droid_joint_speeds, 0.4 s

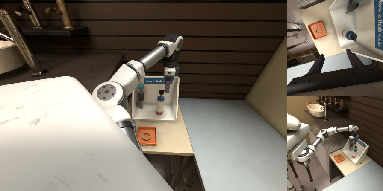R joints -82 107 78 74 77 105 52, 665 396 1164, 1 1 -100, 74 68 1, 70. Torso joints 688. Base. Head 50 36. Camera 226 67 1495, 52 62 -59, 77 -64 0

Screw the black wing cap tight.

done
